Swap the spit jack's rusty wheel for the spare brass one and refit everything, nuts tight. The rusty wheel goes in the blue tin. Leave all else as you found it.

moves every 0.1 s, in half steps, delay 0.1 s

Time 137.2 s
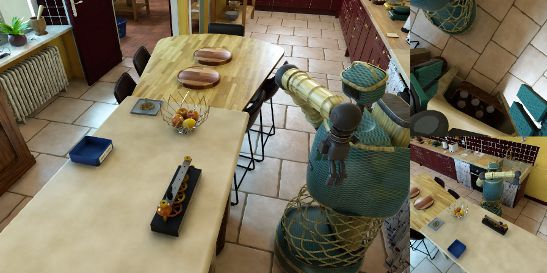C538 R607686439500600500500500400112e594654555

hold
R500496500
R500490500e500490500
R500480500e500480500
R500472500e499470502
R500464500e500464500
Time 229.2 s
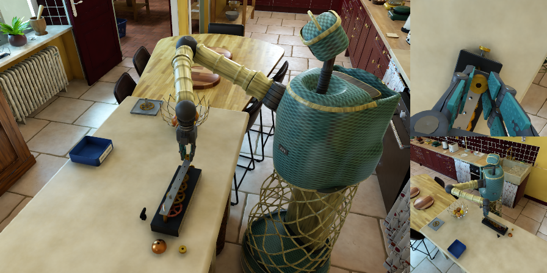C538 R482723504500600500598500479025e480646623

R501448506500516500500
R498464520500544500500
R491496535500576500500
R488516541500590500500
R488524543500592500500
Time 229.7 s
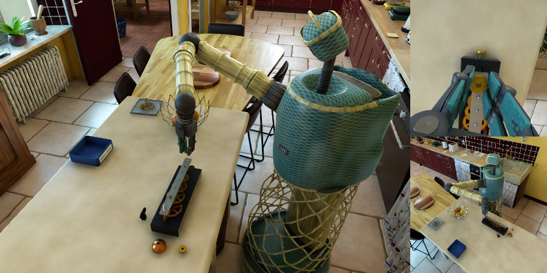C538 R481717510500600500580500440025e484644630

R488526541500590500500e515520537
R489528539500592500500
R490530541500592498500
R488526541500592500500
R488526541500592500500
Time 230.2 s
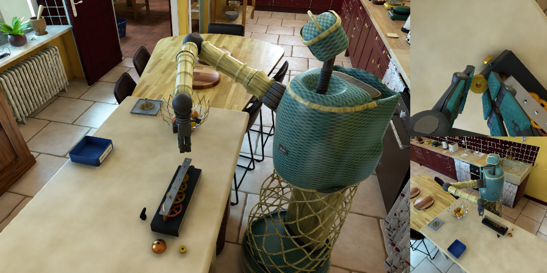C538 R477725521500600500505500400025e489649641

R490526541500592500500
R490526541500592500500
R488526541500592500500e519526534
R488528541500592500500e519530534
R489532539500590500500e519528534
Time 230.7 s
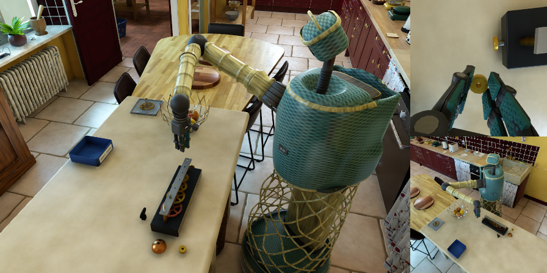C538 R474733533500600500426500433025e495655651

R491548537500584500500e514532527
R493566531500572500500
R494570519500546500500
R497566508500520500500
R500548502
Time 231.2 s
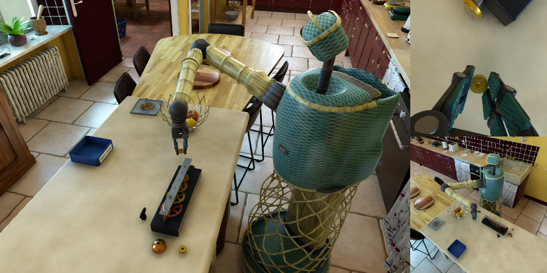C538 R471749541500600500401500490025e496663655

R502528498
R502512498
hold
hold
R502498500500502500527
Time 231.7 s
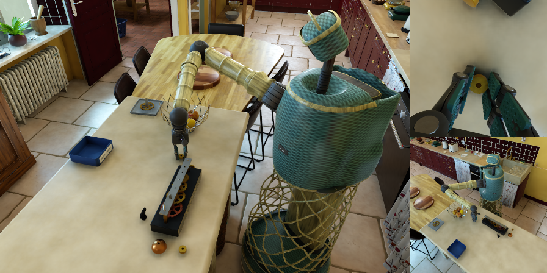C538 R471755541500600500400500490025e495663655

hold
hold
hold
R500494498
R500470498
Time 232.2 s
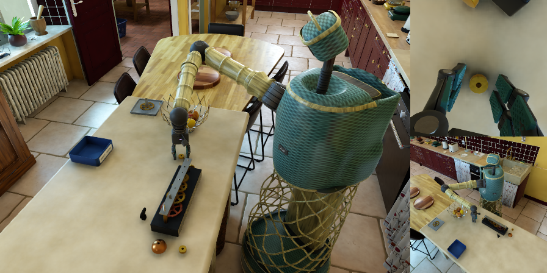C538 R471754541500600500400500491052e496663655

R502442498
R503418490
R502406478502502500500
R500408456502506500500e485454467
R500418436500510500500e475444448
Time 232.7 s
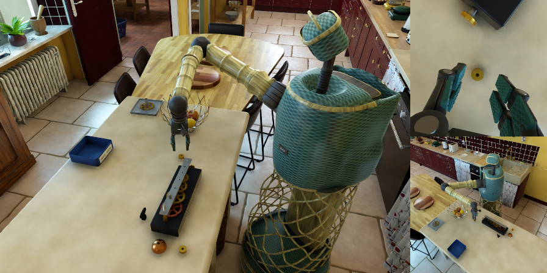C538 R472733536500600500400500493052e496655652

R503438419500512500500e466434427
R504454407500512500500e460432411
R503468397500514500500e459438401
R501476396500514500500
R503478395498514500500
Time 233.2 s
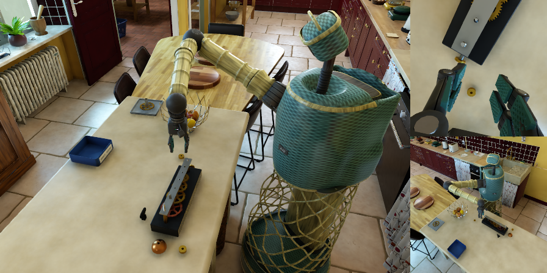C538 R472721511500600501400500506052e486638627

R503478395498514500500
R503480395498516500500
R503478395498516500500
R503478397498514500500
R501482402498512500500
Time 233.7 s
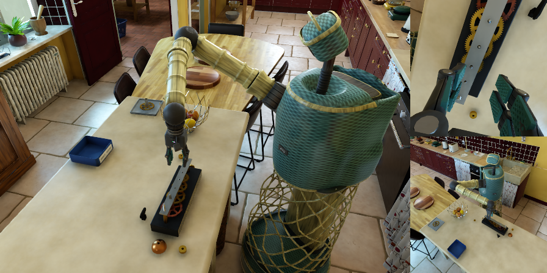C538 R473715482500600500402500520052e480626598

R501484420498512500500
R501488442500508500500
R499494470500504500500
R499498492498502500500
hold
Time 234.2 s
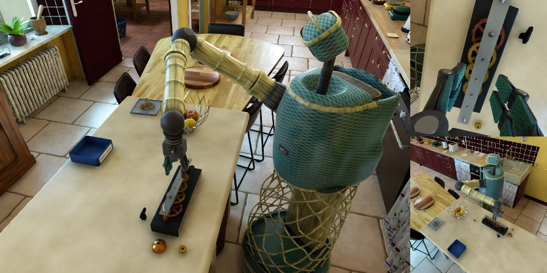C538 R473712469500600500404500527052e479623585

hold
R502500498
hold
R500510500
R500528500e490518497
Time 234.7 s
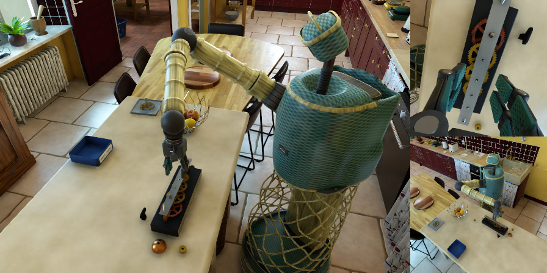C538 R473713469500600500404500526052e479623585

R498548498
R498560496
R500556496
R500544498
R500528500
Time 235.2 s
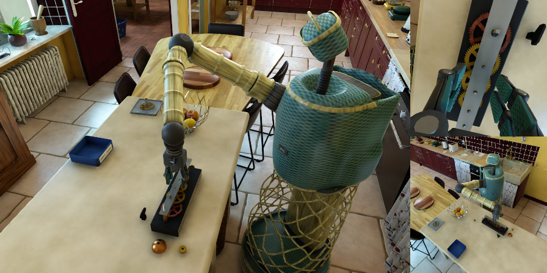C538 R472727468500600500404500526052e475629582

R500512500
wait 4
R500500500
hold
hold
R500500500500500500460
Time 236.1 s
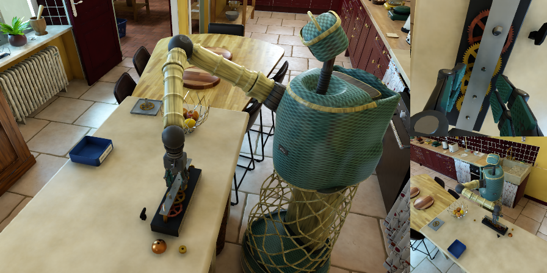C538 R472728469500600500404500526052e475630582

R500500500500500500460
R500500500500500500460
R500500500500500500468
hold
hold
R500490500
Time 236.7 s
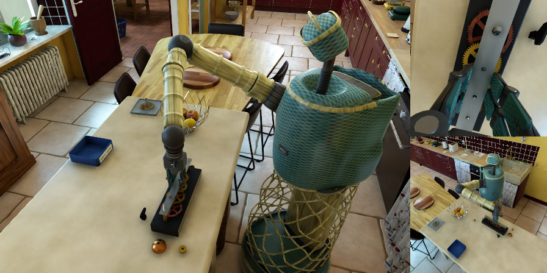C538 R472728469500600500404500526032e475630582

R500472500
R500456500
R502452500
R502450500
R500446500
